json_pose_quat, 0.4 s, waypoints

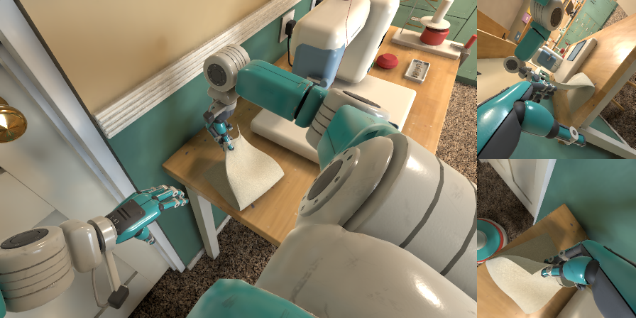R 290 -322 870, -55 9 -83, 83 4 -55, 0, tips 11 22 84, 17 32 83, 1 31 84, -9 30 81, -11 19 43. L 260 -130 900, -4 -40 -91, 10 91 -41, 63, tips 10 8 81, 14 -69 82, 3 -69 83, -8 -70 80, -19 -69 68. Head -55 52. Camera 82 -64 1253, 35 -50 -79, -82 -57 0
{"right": {"position": [0.290, -0.322, 0.870], "rotation": [0.240, -0.671, -0.681, 0.168], "gripper": 0.000, "thumb": [0.011, 0.022, 0.084], "index": [0.017, 0.032, 0.083], "middle": [0.001, 0.031, 0.084], "ring": [-0.009, 0.030, 0.081], "little": [-0.011, 0.019, 0.043]}, "left": {"position": [0.260, -0.130, 0.900], "rotation": [0.010, -0.052, -0.977, 0.207], "gripper": 0.063, "thumb": [0.010, 0.008, 0.081], "index": [0.014, -0.069, 0.082], "middle": [0.003, -0.069, 0.083], "ring": [-0.008, -0.070, 0.080], "little": [-0.019, -0.069, 0.068]}, "head": [-0.961, 0.908]}

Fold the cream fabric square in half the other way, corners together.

{"right": {"position": [0.265, -0.318, 0.894], "rotation": [0.180, -0.684, -0.695, 0.129], "thumb": [0.012, 0.047, 0.075], "index": [0.012, 0.022, 0.078], "middle": [0.004, 0.024, 0.080], "ring": [-0.009, 0.029, 0.081], "little": [-0.012, 0.021, 0.041]}, "left": {"position": [0.261, -0.130, 0.900]}, "head": [-0.962, 0.905]}
